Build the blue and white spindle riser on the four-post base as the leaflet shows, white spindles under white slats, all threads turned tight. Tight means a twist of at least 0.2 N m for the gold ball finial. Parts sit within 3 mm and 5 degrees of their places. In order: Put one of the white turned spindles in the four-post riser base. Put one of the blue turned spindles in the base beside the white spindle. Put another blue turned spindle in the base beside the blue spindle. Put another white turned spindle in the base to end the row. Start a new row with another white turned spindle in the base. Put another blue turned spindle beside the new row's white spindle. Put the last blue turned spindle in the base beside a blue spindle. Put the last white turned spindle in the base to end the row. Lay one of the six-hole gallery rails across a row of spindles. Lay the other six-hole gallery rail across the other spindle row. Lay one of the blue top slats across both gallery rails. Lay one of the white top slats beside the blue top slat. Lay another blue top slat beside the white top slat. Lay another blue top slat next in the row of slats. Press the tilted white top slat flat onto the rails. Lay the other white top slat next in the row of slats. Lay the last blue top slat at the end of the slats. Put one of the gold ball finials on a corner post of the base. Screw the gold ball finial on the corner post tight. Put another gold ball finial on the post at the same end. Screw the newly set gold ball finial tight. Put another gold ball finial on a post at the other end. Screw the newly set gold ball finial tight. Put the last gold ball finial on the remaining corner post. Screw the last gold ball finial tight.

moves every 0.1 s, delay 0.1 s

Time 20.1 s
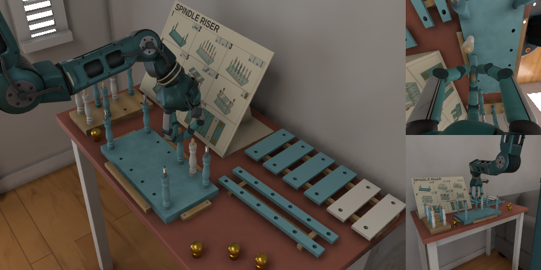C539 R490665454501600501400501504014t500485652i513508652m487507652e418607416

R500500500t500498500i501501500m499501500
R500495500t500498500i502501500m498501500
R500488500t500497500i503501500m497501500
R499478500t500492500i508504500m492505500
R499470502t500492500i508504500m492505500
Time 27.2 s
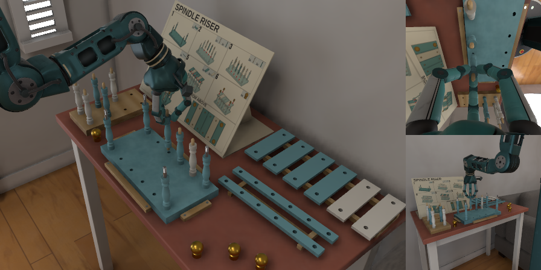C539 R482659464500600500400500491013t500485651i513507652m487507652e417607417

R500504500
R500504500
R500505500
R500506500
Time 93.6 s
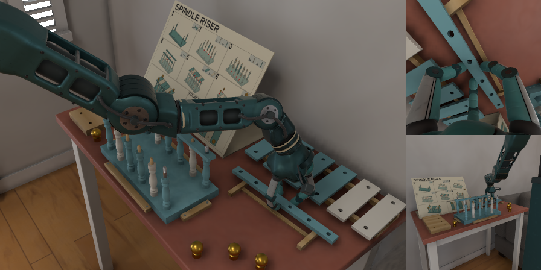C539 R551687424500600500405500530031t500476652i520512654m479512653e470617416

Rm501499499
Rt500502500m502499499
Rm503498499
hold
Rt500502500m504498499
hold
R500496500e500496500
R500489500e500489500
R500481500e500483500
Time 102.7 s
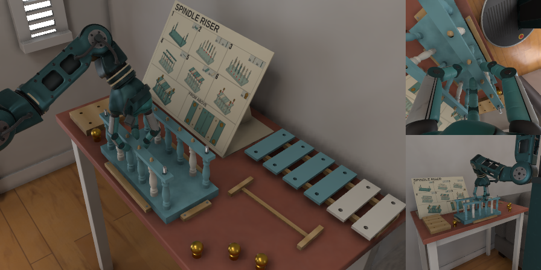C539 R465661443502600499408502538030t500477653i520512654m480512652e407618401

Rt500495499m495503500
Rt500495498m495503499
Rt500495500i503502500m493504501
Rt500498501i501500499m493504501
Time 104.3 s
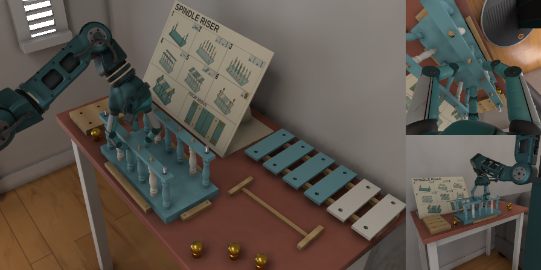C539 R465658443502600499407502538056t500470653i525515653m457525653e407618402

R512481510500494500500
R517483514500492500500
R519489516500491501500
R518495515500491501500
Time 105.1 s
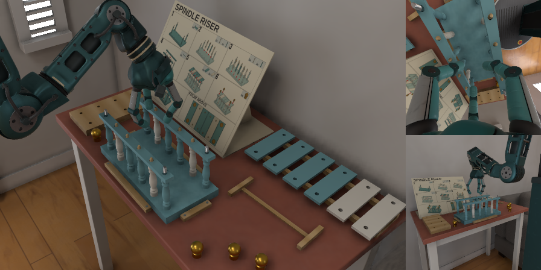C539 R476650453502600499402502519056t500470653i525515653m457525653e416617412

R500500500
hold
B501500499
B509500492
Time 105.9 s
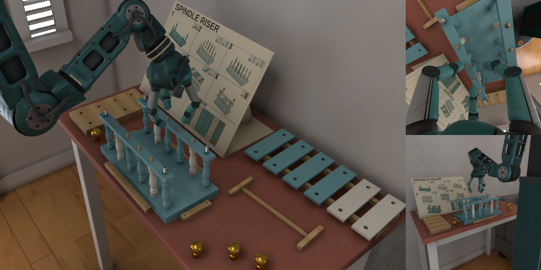C539 R494649451502600500404502528056t500470653i525515653m457525653e431617415

B551498456
B542499463
B528499475
R495497499 B512500489
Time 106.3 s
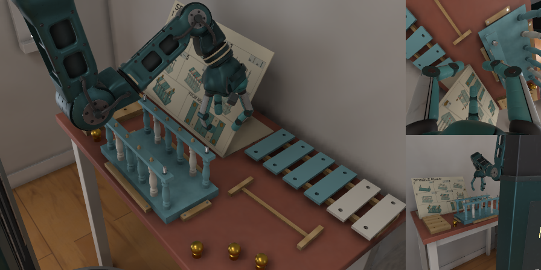C539 R517650447501600499407501538056t500470653i525515653m457525653e447617418

R495498500
hold
hold
hold
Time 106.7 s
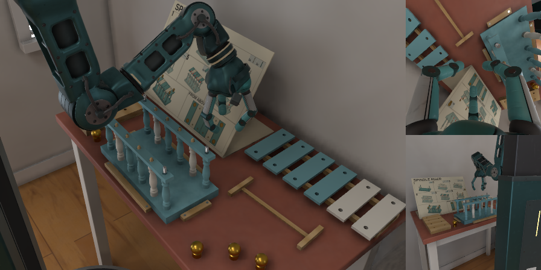C539 R517650447502600499408502539056t500470653i525515653m457525653e450617419

hold
hold
hold
hold
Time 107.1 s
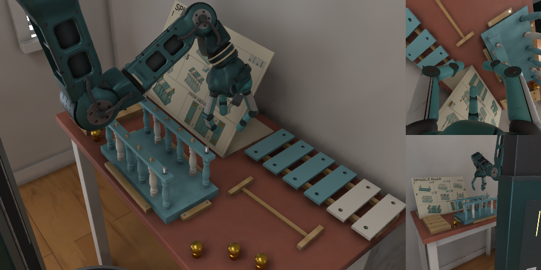C539 R517650447502600499408502539056t500470653i525515653m457525653e450617419

R503502500500499500500
R510506500500497500500
R518510499500494500500
R524514499500492500500
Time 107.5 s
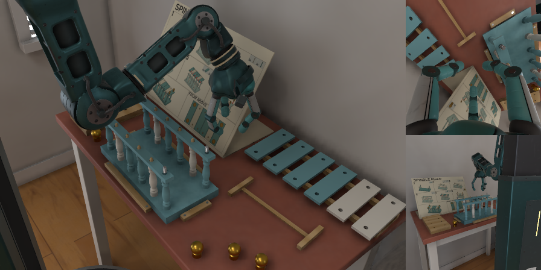C539 R521652447501600499406502534056t500470653i525515653m457525653e452617419

R531519499500490500500
R536523500500488500500
R537524503501486500500
R536524508501486500500
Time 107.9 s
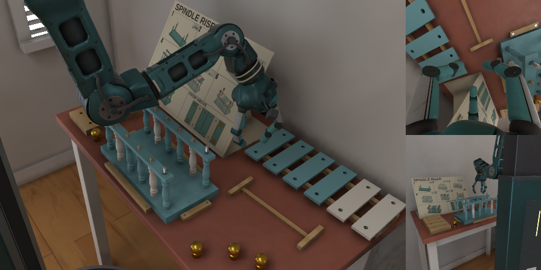C539 R536662447500600500402500518056t500470653i525515653m457525653e460615421

R532524515500486499500
R528524522500486499500
R524524529500487499500
R522523532501487499500
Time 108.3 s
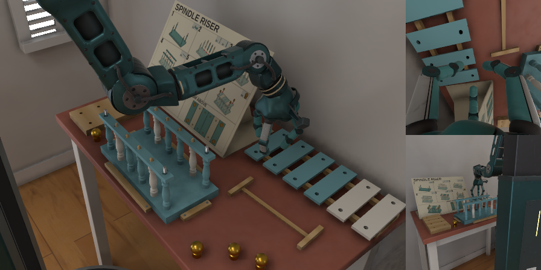C539 R548672456500600499400500498056t500470653i525515653m457525653e471611427

R518520530501488500500
R514517525501490500500
R510512518500493499500
R506507511500496499500
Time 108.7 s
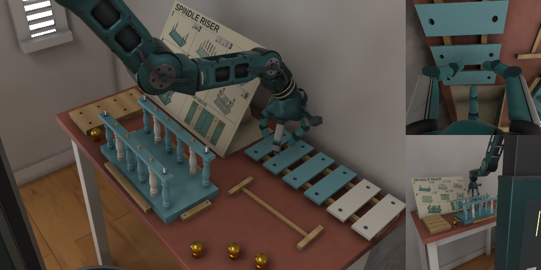C539 R555680466500600499401500483056t500470653i525515653m457525653e481605433

hold
R500501501
R500500500
hold
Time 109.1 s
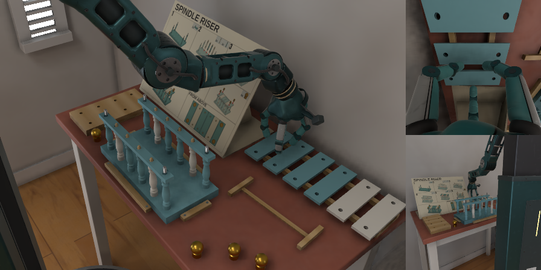C539 R555680467500600500402500482056t500470653i525515653m457525653e482604434

hold
hold
R498502504
R495504507
R494509509
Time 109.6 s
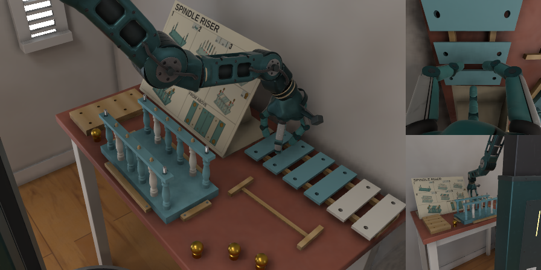C539 R554681469500600500402500482056t500470653i525515653m457525653e482604435

R494513509
R496514506
R498512502501500500500
hold
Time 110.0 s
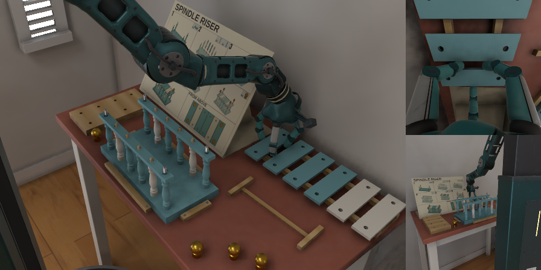C539 R553687471500600500402500482056t500470653i525515653m457525653e483602437

R500502500
R500500500
hold
Rt500502500i498499500m504498500
hold
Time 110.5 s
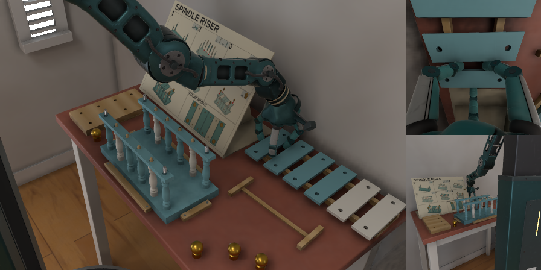C539 R553687471500600500402500482054t500471653i525514653m458524653e483602437

Rt500502500m504498500
Ri499499499m504498500
Rt500502499i500500499
Rm504498499
Rt500503499
Rt500503500i499499500m504498500
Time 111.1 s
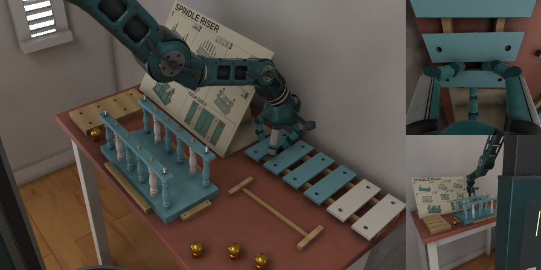C539 R553687471500600500402500482052t500472652i525514652m459524653e483602437

Ri498499499m504498499
Ri497498499
hold
hold
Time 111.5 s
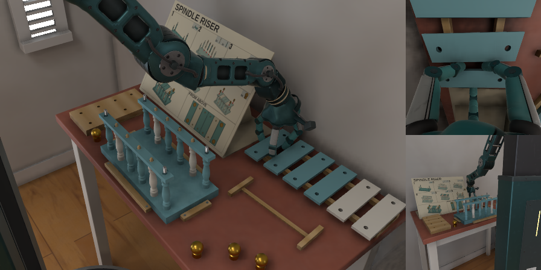C539 R553687471500600500402500482051t500473653i524514652m459524653e483602437

R500495500
R501489500
R503485497
R504486493
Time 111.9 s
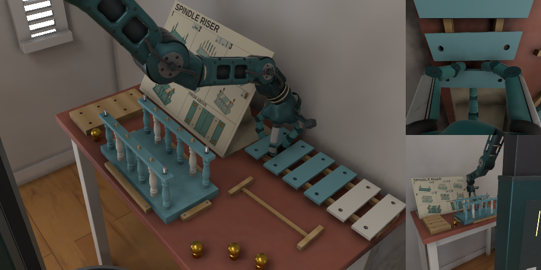C539 R553684471500600501402500482050t500473653i523513652m459524652e482604436

R506491490
R507496490
R506494494
R502488499
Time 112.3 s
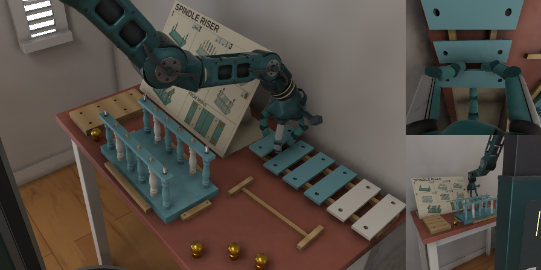C539 R555681467500600500402500482050t500473653i523513652m459524652e482604434

R500477500
R499467500
R500457500
R500450500
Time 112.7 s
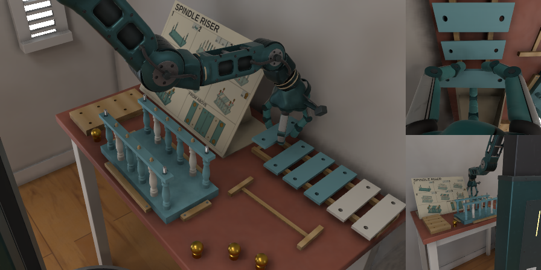C539 R556669467500600501402501482050t500474653i523513652m459524652e480606433

R500447500
R498447499
R493453497
R486462493
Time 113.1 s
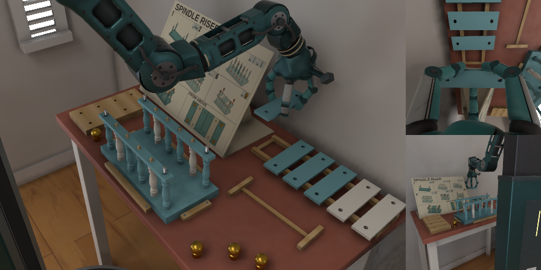C539 R555647467501600501402501482050t500474653i523513652m459524652e480605433

R476475488
R467486484
R458497480499501501500
R453503477
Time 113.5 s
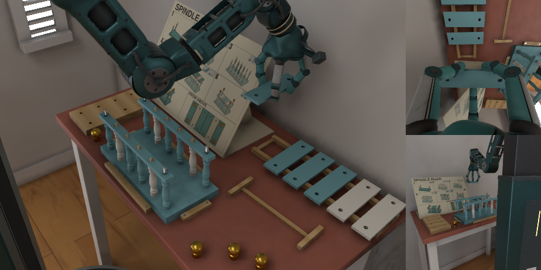C539 R544637462501600501402501482050t500474653i523513652m459524652e472611429

R451506476
R450507477500501501500
R450507478
R451507480
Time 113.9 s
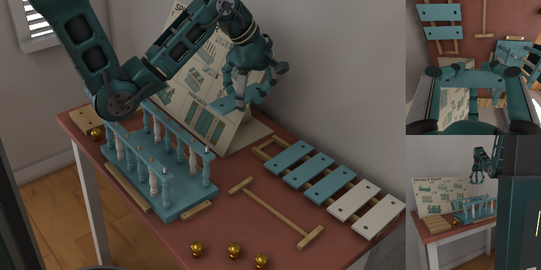C539 R525639453501600501401501483050t500474653i523513652m459524652e458616422

R451506487499501501500
R452506496
R453506508500501501500
R454506518
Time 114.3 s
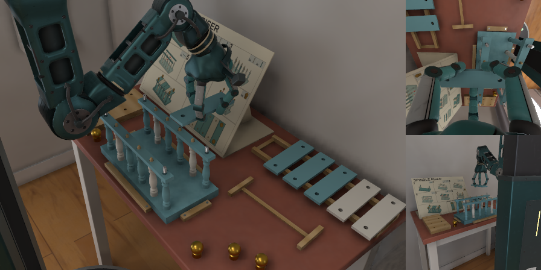C539 R501642447501600500401501484050t500474653i523513652m459524652e437618409

R454506524500501501500
R454506528
R455506530
R455507530500501501500
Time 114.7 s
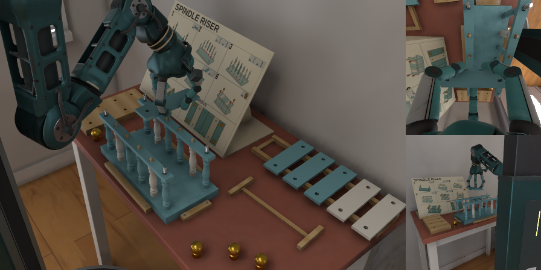C539 R481644458501600500401501485050t500474653i523513652m459524652e437618404

R456508529
R459509528500501501500
R467511523
R475512517
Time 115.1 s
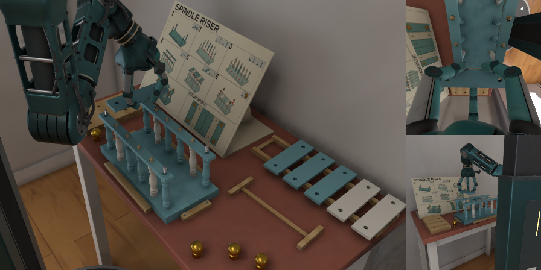C539 R463648469501600500401501487050t500474653i523513652m459524652e440618408

R485511510
R493509505
hold
hold
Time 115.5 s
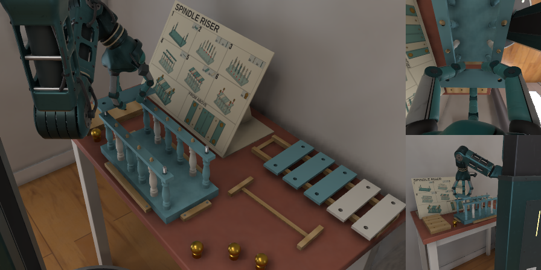C539 R458652473500600500401500487050t500474653i523513652m459524652e440618409

R500500500
hold
hold
R501501500
R501502500501500499500
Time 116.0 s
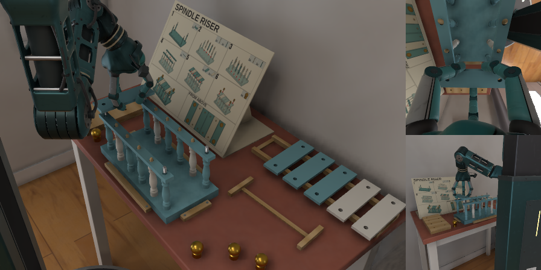C539 R458653473500600500401500487050t500474653i523513652m459524652e440618409

R501503500
R500504501
R500504501
R500504500
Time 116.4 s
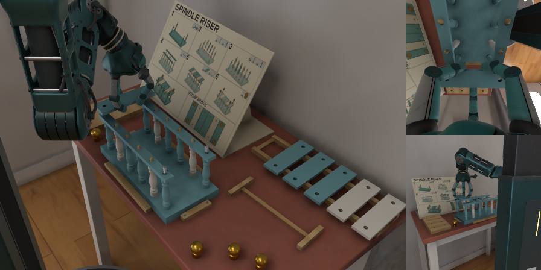C539 R458654473501600501401501487050t500474653i523513652m459524652e440618408

R500503500
R500503500
hold
hold
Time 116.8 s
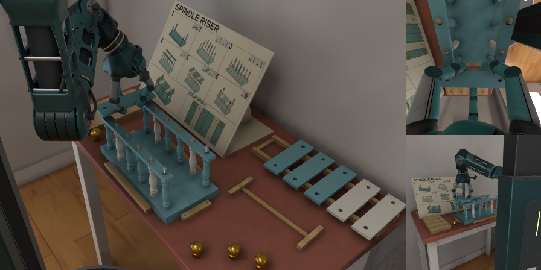C539 R458655473501600501401501487050t500474653i523513652m459524652e440618408

hold
R500501500500500499500
R500503499
R500504499
R501505499
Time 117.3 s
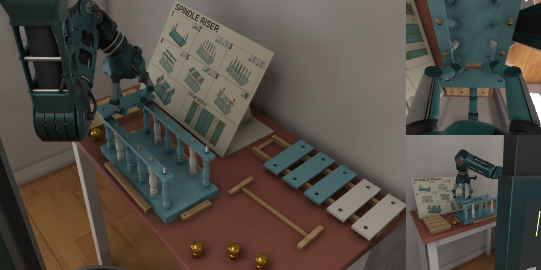C539 R458656473502600501401502487050t500474653i523513652m459524652e440618407

R501505500
R500504500
R500503500
R500503500
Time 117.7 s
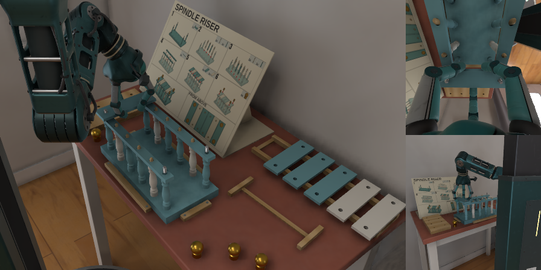C539 R458658473502600501401502487050t500474653i523513652m459524652e440618407

R500502500
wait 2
Rt500497500i502501500m498501500
Rt500498499m496502500
Rt500498499
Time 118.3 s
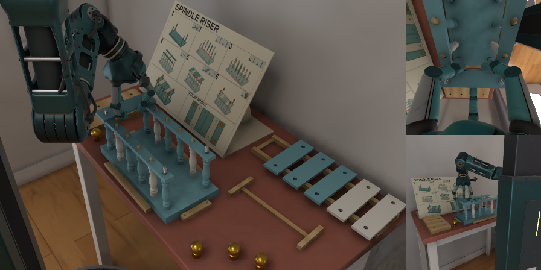C539 R458659473502600501401502487052t500472653i524514652m458524652e440618406

Rt500497500m498501500
Rt500498500m501500500
Rt500500501
hold
Rt500501500
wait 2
R500495500t500489500i510506500m509495500
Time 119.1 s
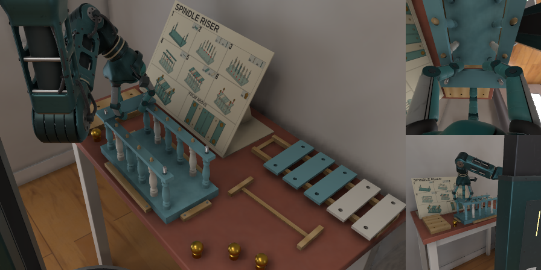C539 R458659473502600501401502487055t500471652i525514652m457525652e440618406

R501490499m508495500
R507485498500502500500t500491500
R514483496500504500500m506497500
R524485494500506500500
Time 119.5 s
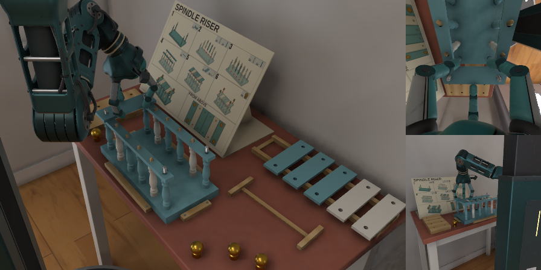C539 R460654473502600501401502489064t500460653i534520652m464521653e440618408

R534489491500508500500m501500500
R543495489500511500500
R548501487500513500500
R551504486500513499500
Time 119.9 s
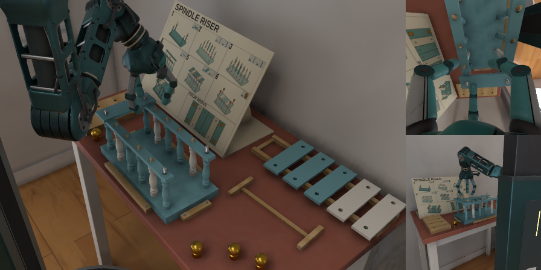C539 R476650469501600501400501502064t500460653i535520652m465520653e440618411

R552505486500513499500
R552505486499513499500
R551505486499513499500
R551505484500513499500
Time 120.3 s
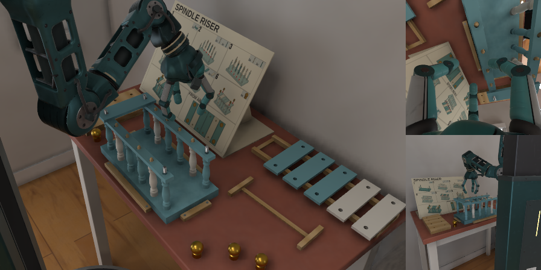C539 R498652462500600500402500522064t500460653i535520652m465520653e445618417

R549505481500513499500
R547505476500513499500
R544505472499514499500
R542505469499514500500
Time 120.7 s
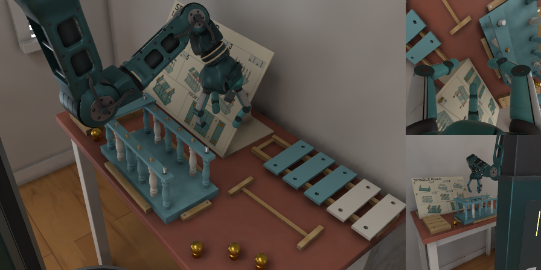C539 R518655453500600500408500540064t500460653i535520652m465520653e454617422

R542504467500513500500
R541504466500513499500
R541505465499513499500
R540505465499513499500
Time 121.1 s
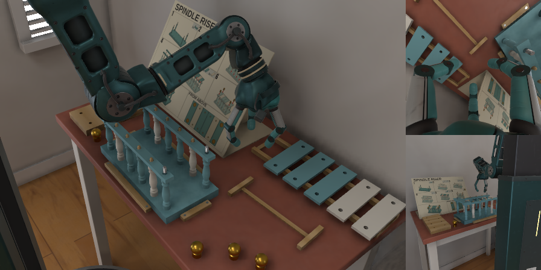C539 R536656439500600500418500558064t500460653i535520652m465520653e465614422

R539504467500513499500
R535504471500511499500
R528503477500509500500
R519502484499506500500
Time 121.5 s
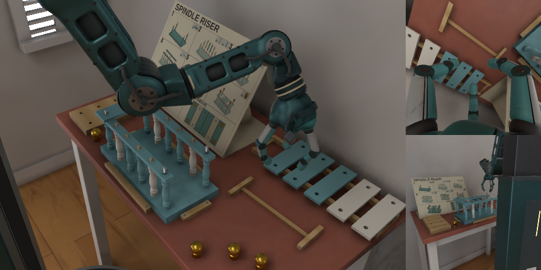C539 R551658427500600500428500570064t500460653i535520652m465520653e475610421

R512501490499504499500
R506500495
hold
hold
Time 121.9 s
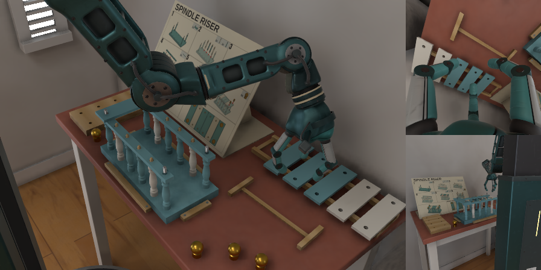C539 R557659421500600500433500574064t500460653i535520652m465520653e481608421

hold
hold
B501500500
B509500499
B523500498
